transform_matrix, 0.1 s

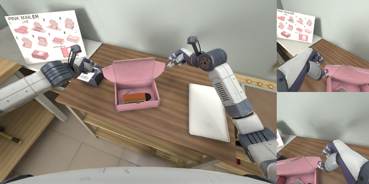R 632 -155 203, 16 69 -71, 96 -27 -4, 13, tips 15 27 124, 15 66 125, 6 44 74, -10 40 66, -21 39 60. L 585 194 203, 34 -62 -71, -85 -52 5, 14, tips 15 -27 124, 15 -67 125, 7 -44 74, -10 -40 66, -22 -39 60. Base. Head 0 55. Camera 122 0 657, 58 0 -81, 0 -100 0
right matrix: 0.221 0.962 0.164 0.632 0.672 -0.272 0.689 -0.155 0.707 -0.042 -0.706 0.203; gripper: 0.013; thumb: 0.015 0.027 0.124; index: 0.015 0.066 0.125; middle: 0.006 0.044 0.074; ring: -0.010 0.040 0.066; little: -0.021 0.039 0.060
left matrix: 0.397 -0.853 0.338 0.585 -0.587 -0.519 -0.621 0.194 0.705 0.048 -0.707 0.203; gripper: 0.014; thumb: 0.015 -0.027 0.124; index: 0.015 -0.067 0.125; middle: 0.007 -0.044 0.074; ring: -0.010 -0.040 0.066; little: -0.022 -0.039 0.060
base: 0.000 0.000 0.000
head: -0.001 0.951

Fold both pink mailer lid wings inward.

right matrix: 0.214 0.962 0.170 0.632 0.672 -0.271 0.689 -0.152 0.709 -0.034 -0.704 0.200; gripper: 0.014; thumb: 0.015 0.026 0.124; index: 0.015 0.067 0.125; middle: 0.007 0.044 0.075; ring: -0.010 0.041 0.066
left matrix: 0.394 -0.851 0.347 0.586 -0.586 -0.523 -0.619 0.192 0.708 0.041 -0.705 0.200; gripper: 0.013; thumb: 0.015 -0.026 0.124; middle: 0.007 -0.044 0.075; ring: -0.010 -0.040 0.065; little: -0.021 -0.039 0.060
